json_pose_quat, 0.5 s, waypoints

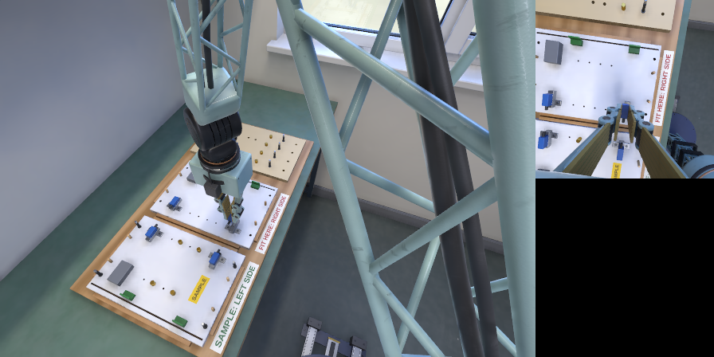R 380 487 99, 2 1 -100, 0 -100 -1, 15. Camera 50 238 750, 59 24 -77, 38 -93 0
{"arm": {"position": [0.380, 0.487, 0.099], "rotation": [0.007, -1.000, -0.001, -0.009], "gripper": 0.015}}

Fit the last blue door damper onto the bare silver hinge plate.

{"arm": {"position": [0.372, 0.481, 0.087], "rotation": [0.001, -1.000, -0.001, -0.001], "gripper": 0.000}}
